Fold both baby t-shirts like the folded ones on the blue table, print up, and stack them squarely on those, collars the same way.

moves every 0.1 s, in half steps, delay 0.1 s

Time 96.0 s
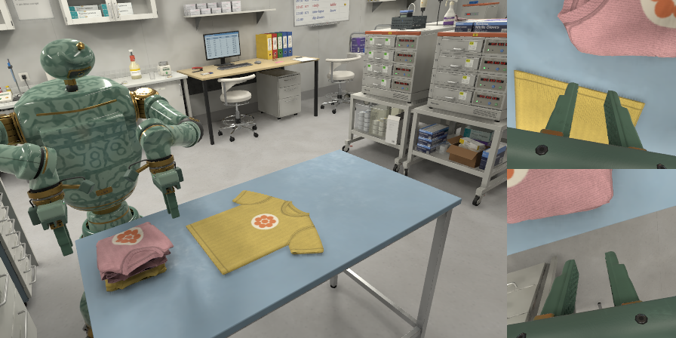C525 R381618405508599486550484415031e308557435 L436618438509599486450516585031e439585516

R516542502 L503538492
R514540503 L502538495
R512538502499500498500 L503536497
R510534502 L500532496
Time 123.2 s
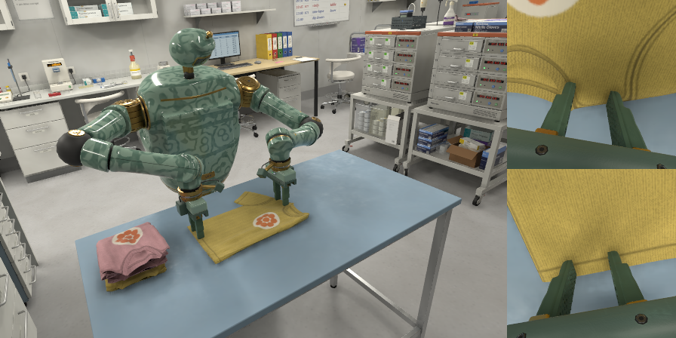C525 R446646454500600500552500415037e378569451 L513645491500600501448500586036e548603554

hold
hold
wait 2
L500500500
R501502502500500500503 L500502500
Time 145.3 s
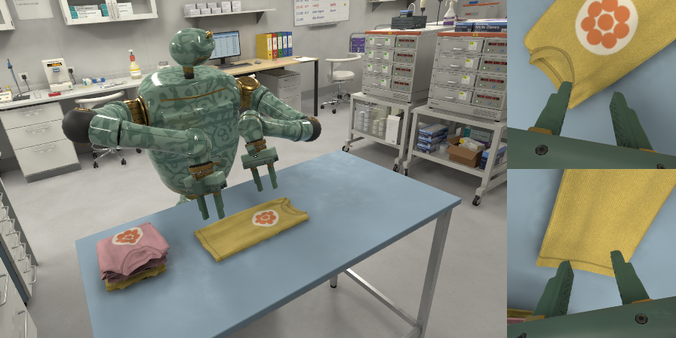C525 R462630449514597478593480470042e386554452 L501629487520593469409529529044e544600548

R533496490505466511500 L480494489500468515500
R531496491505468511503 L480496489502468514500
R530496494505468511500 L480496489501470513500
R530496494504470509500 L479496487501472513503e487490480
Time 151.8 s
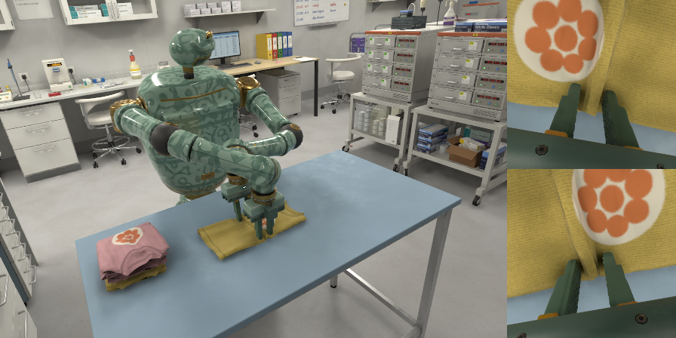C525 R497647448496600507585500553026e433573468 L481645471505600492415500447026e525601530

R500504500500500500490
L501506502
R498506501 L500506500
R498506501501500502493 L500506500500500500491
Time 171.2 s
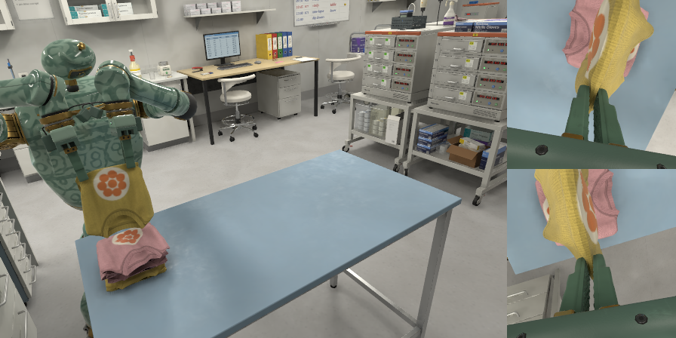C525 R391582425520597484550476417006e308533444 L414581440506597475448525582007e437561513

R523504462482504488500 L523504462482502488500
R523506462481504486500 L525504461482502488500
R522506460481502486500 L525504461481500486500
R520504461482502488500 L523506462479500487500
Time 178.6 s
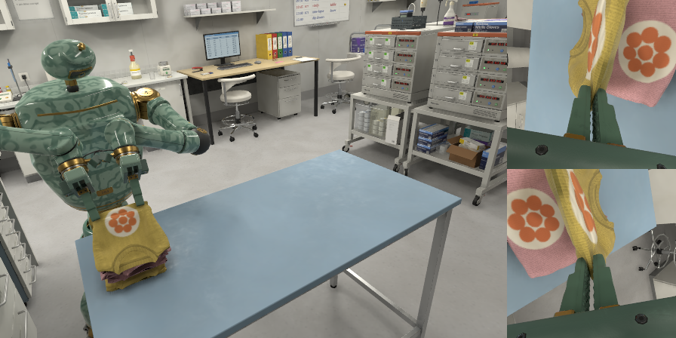C525 R390611427540579453536439429006e301545437 L414610441526579444459561568005e443596522

R492526517503500501500 L491526515503500501500
R489528515503500501500 L491528515503500501500
R491526515 L491526515503500501500
R492526512501500502500 L493524514e497522508
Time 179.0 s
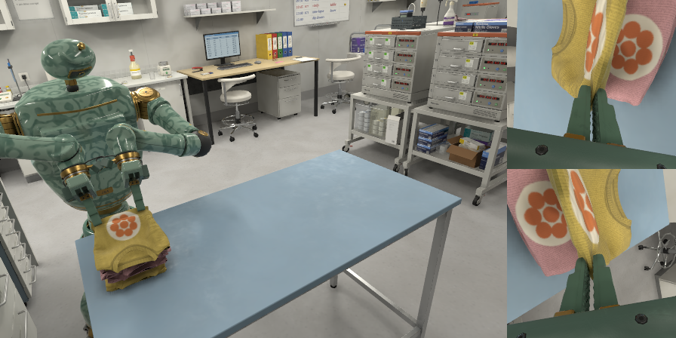C525 R388617430539580454536441428006e301550435 L412616444525580446458559569005e443600525

R492524512503500501500 L493524514503500501500
R494522511503500501500 L492524512
R496518511 L495520509
R497512508e501514497 L496512506
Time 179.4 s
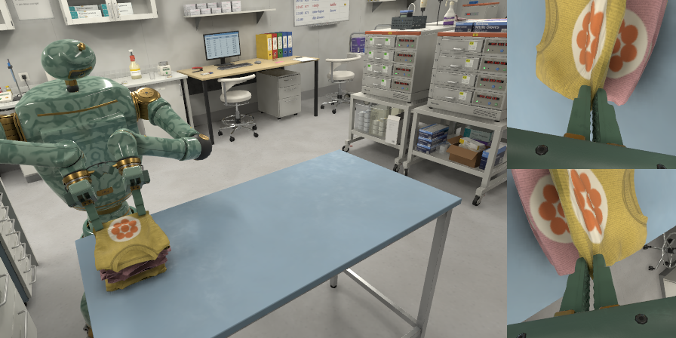C525 R387623432538581456537443427006e302553434 L411622446524581447458558570005e443603526

hold
hold
hold
hold
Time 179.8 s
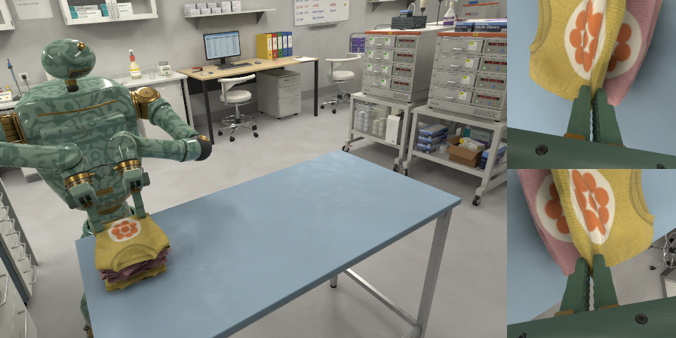C525 R387624433538581456537443427006e302555434 L410623447524581447458558570005e443604527

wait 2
R498500501 L501500502
R497506503 L498506505501502502500
R495514509 L498514510
R496518511 L496516511
R495518509e500522496 L495516509
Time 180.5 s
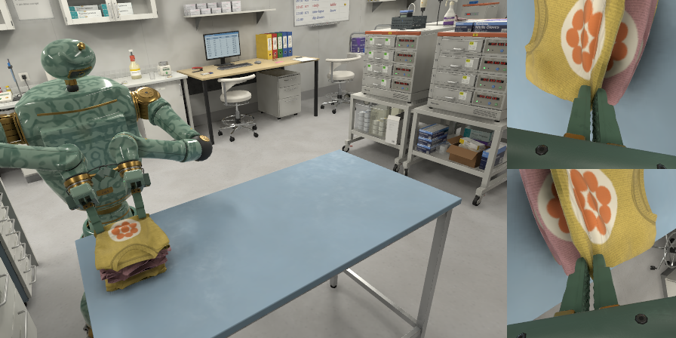C525 R386626434538581456537443427006e302556434 L410625448523582447458557570005e443605528

R494512507e498520496 L494512507502500499500
R495508504e497516497 L496508506
Re499514498
hold
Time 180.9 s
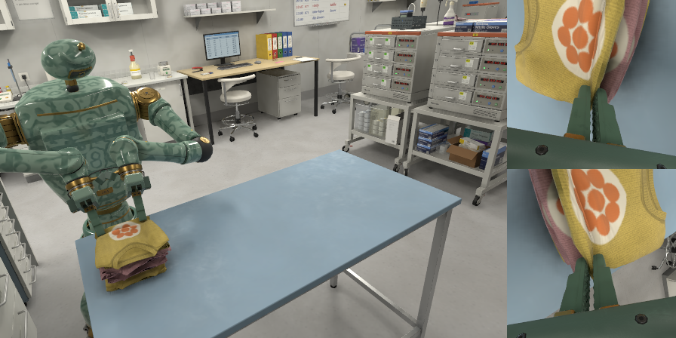C525 R385629435538581456537443427006e302559433 L409628449523582448458557571005e443607529

hold
hold
R499498503
hold
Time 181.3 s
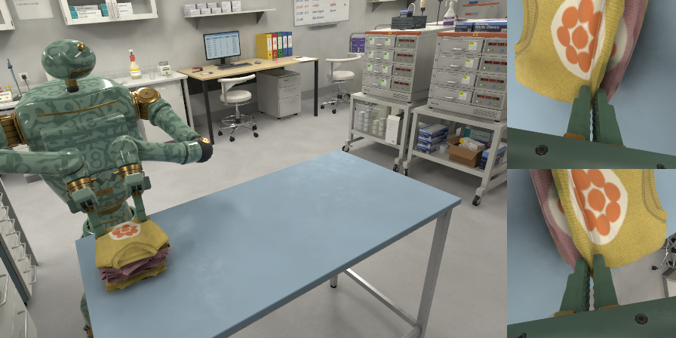C525 R385629435538581456537443427006e301561433 L409628449523582448458557571005e443607529

hold
R497498503501498502509 L499498503498500501510
R498496505499498503517 L497496503498500501518
R498492505 L496494506
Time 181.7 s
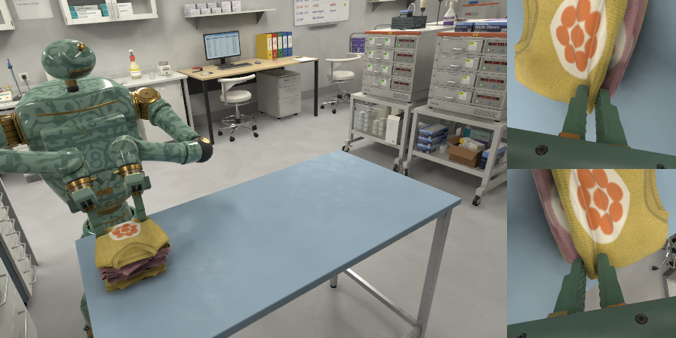C525 R385629436538582456538443427023e301561433 L409628449523582447458557570023e443607529

R498490505500500500505 L496490506499500498505
R496488506 L496488506
R495486509 L494488507500500500500
R494484511 L494484511503500501500
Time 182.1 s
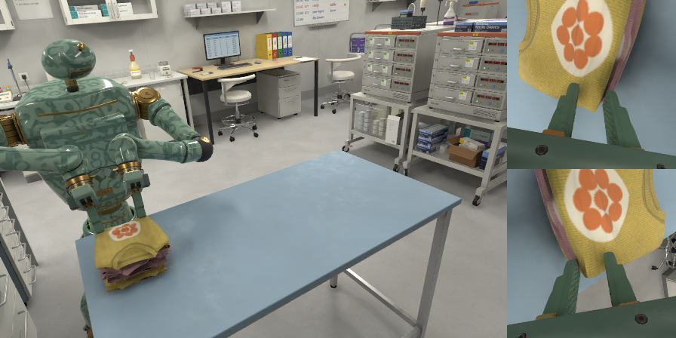C525 R385627437537582456538443427028e301559433 L408626450523582447458558570028e443606529

R493482514503500501500 L495480513503500503500
R491480515506500504500 L493480514503500503500
R491480515507500506504 L491480515506500504504
R493478514507500506500 L493480514508500503500
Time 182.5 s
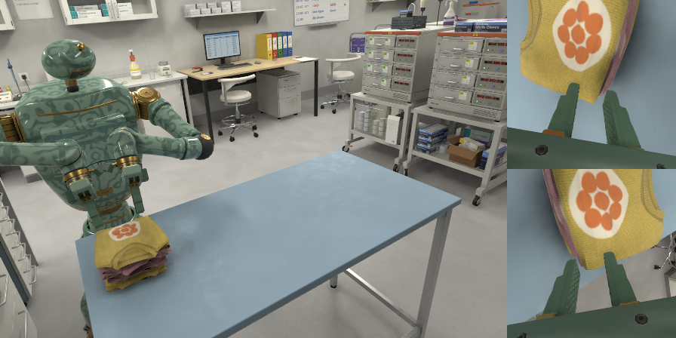C525 R383623439536583458539446426028e300557433 L407622453522583449457555572029e444604528

R492478512509500505500 L492478512509500505500
R493476509509500505500 L493476509509500505500
R494472507509500505505 L496472506509500507506
R498470505509498507500 L500468504512502508500
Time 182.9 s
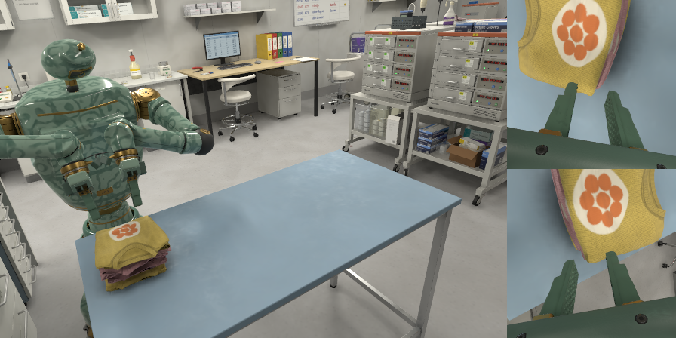C525 R382619441533587463541452423037e299554434 L406618455519587454456549575038e445598526

R499468503512498508506e496478506 L501466502512502508505e502466488
R499464498515500509500 L503464501512500508500e501464487
R498460496515500509507 L504462500514500507507
R498460496513500510500 L506462499515500509500
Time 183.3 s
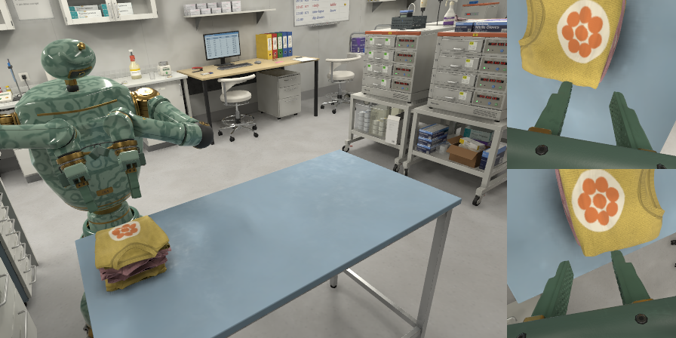C525 R382612441528592471544461419050e298550434 L406611455514591462453540579050e446591524

R498460494512500508508 L506460498515502509508
R498462494514498507500 L506460499513502510500
R497462493515498509508 L508462499512500508508
R498464490513500510500 L509466496512500508500
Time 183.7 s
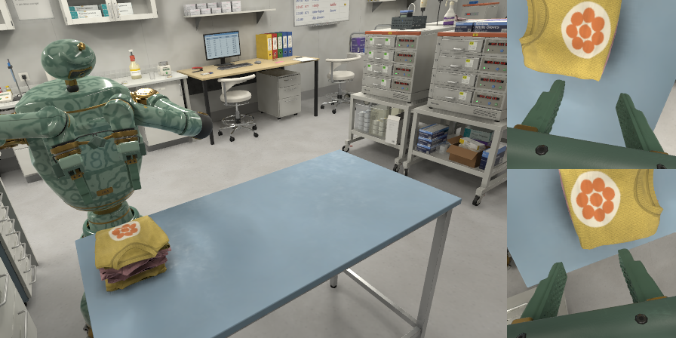C525 R381604440523595481547472416066e298547435 L407603455507596471452528583066e447581522

R500468489512500508508 L509468496512500508509
R499470487511500506500 L511470495512500508500
R498472486509500507509 L515472494511500506509
R500474485509500507500 L516474491511500506500
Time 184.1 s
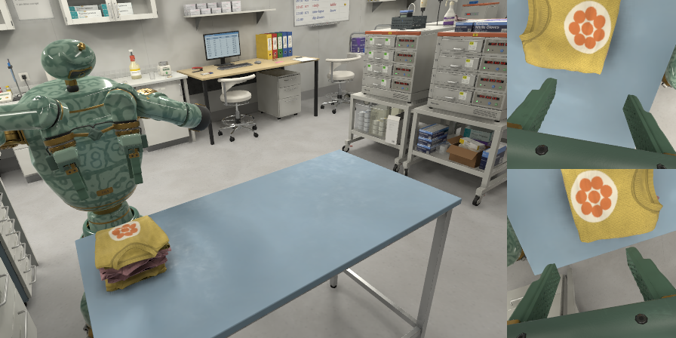C525 R381597437517598489548482414083e299544437 L410596454502598480451518585084e446574520

R499476483509500507509 L516476491509502505508
R498478481509500505500 L516478491509502505500
R498478481509500505508 L516478491509500505508
R501480482507500506500 L516480491507500506500
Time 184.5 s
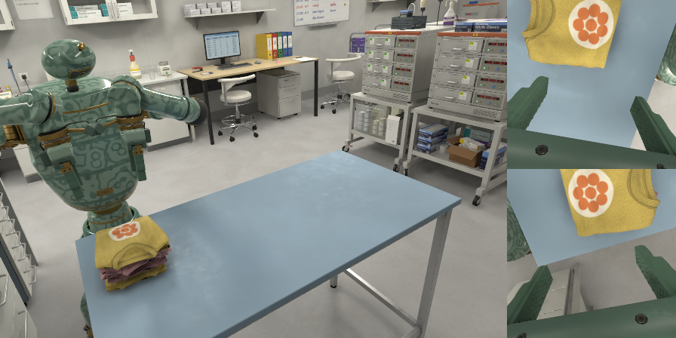C525 R381593433513599496549490413100e301542438 L413591452498599487451510587100e445568518

R502484484506500504500 L514484492506500504500
R501490491 L509490496
hold
hold
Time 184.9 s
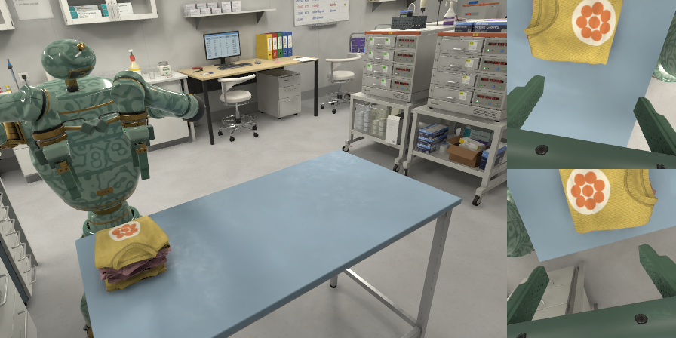C525 R381590430510599500549495413100e304541439 L416589450495599491451505587100e443565517

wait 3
R498500501
R497500499
hold
hold
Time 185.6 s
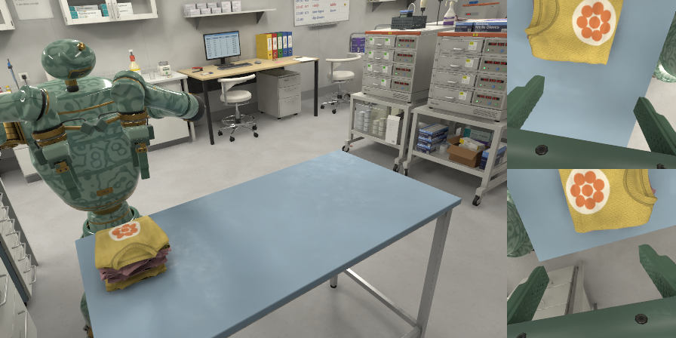C525 R381590430510599500549495413100e303541439 L416589450495599491450505587100e443564517

hold
R498510486496500502491 L515512494498500496491
R497524468492500501482 L529524487497500493483
R498534460492500501500 L536532482497498493500
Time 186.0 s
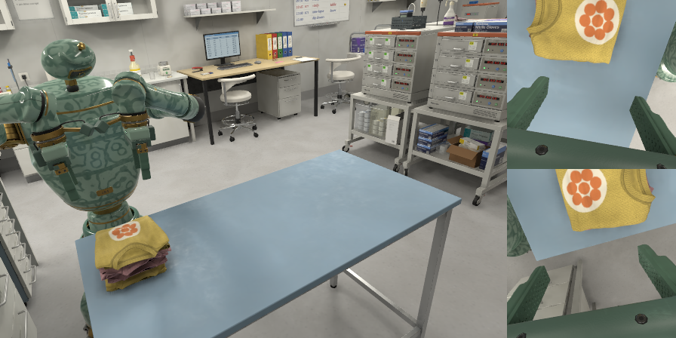C525 R381591428510599498549493413084e304541439 L418590450497599490451507587083e443565517

R498532460492500501491 L536534482496498491491
R498532460491500499500 L534534483496498491500
R498534460489500500492 L535534485496498491492
R501538461491502499500 L534536483496498491500
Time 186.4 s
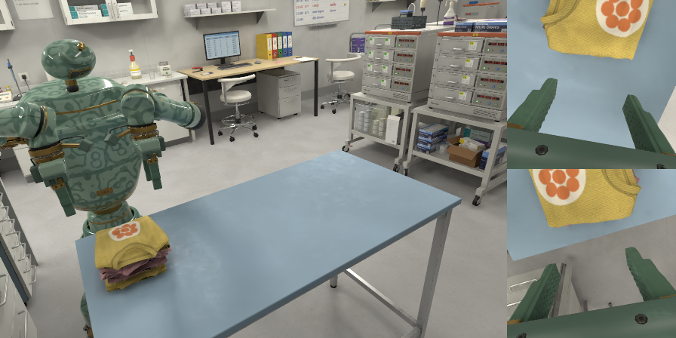C525 R381599420509599492549488414065e304545437 L425598446503599488450512586066e443571517

R501538462492502501493 L530538483497500493492
R501540467494500501500 L526540485497500493500
R503538472494500501495 L524540485498500494495
R505540476 L518540486
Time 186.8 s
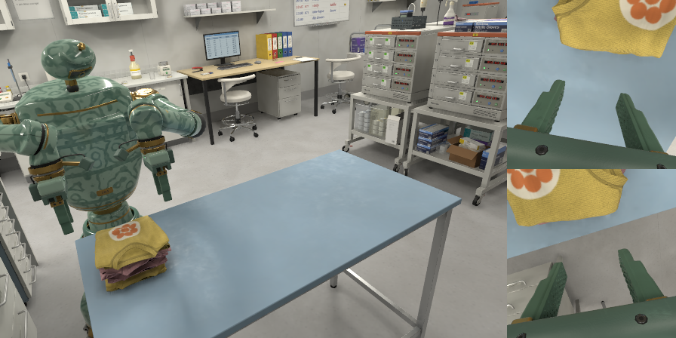C525 R381607412509599487549485414053e305549436 L432606442508599486450516585053e442578516

R507540482497500499495 L513540486497500499495
R506544484 L511544485e485536496
R507546486499500498496 L509546485499500498496
R510546487 L505546487
